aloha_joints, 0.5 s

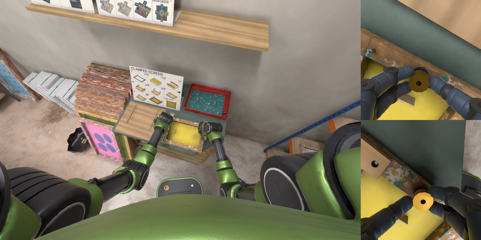R joints 0 -8 91 18 -52 148, 446 -197 56, -8 -4 -100, -90 -43 9, 18, tips 0 -18 144, 12 18 146, -12 17 146. L joints -23 10 69 -20 -48 -146, 540 56 54, -6 0 -100, 100 4 -6, 19, tips 0 18 144, 12 -17 146, -12 -18 146. Torso joints 840. Base. Head -5 62. Camera 97 -6 986, 47 -4 -88, -8 -100 0
[-0.394, 0.183, 1.210, -0.348, -0.833, -2.544, 0.15, 0.000, 0.018, 0.144, 0.012, -0.017, 0.146, -0.012, -0.018, 0.146, -0.007, -0.145, 1.591, 0.315, -0.903, 2.575, 0.15, 0.000, -0.018, 0.144, 0.012, 0.018, 0.146, -0.012, 0.017, 0.146, 0.840, 0.000, 0.000, 0.000, -0.081, 1.079]

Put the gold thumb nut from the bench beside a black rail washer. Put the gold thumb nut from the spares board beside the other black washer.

[-0.461, 0.333, 1.000, -0.653, -1.385, -1.417, 0.20, 0.000, 0.021, 0.144, 0.012, -0.022, 0.146, -0.012, -0.021, 0.146, 0.034, -0.037, 1.495, 0.558, -1.464, 1.519, 0.25, 0.000, -0.025, 0.145, 0.012, 0.022, 0.146, -0.012, 0.023, 0.146, 0.840, 0.000, 0.000, 0.000, -0.080, 1.079]
